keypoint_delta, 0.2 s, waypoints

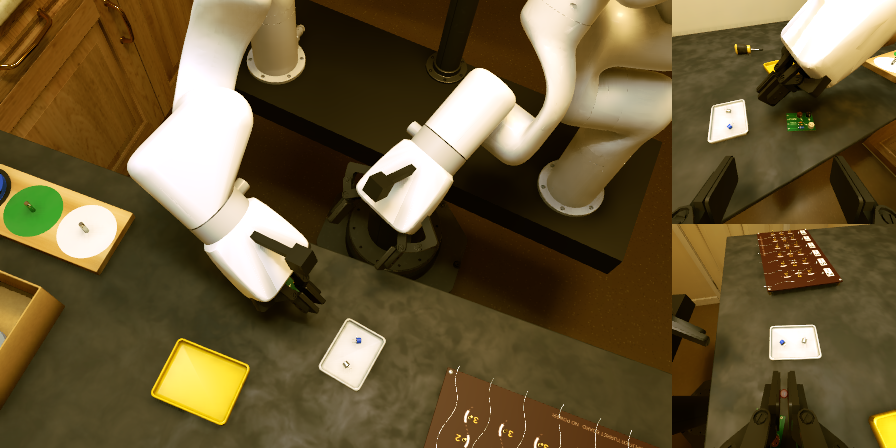R -29 740 259, 63 67 -40, -54 0 -84, 7. L 48 745 346, -63 52 -57, -67 1 74, 89. Camera 1712, 2 90 44, 100 -2 0

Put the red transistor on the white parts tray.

R523500498483500471486500487 L541481511501508512494507505
